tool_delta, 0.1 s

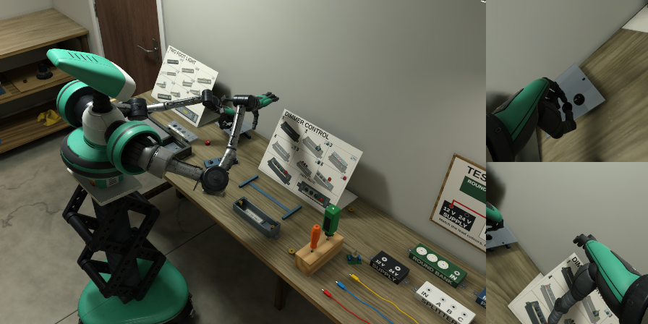R 100 1070 1663, 28 94 21, 42 -32 85, 96, tips 15 -36 106, 21 129 107, 4 130 108, -13 131 104, -30 123 86. L -51 1291 1891, 0 100 0, -83 0 -56, 10, tips 18 -29 107, 17 -64 109, 6 -43 68, -10 -40 60, -21 -40 54. Base. Camera 2232, 1 62 78, 100 -2 0

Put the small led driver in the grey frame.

R500500500t500500500i500500500m500500500r500500501l499502498 L501500478500500500490t501487493i503514493m500500497r500500498l500500498 B500500500
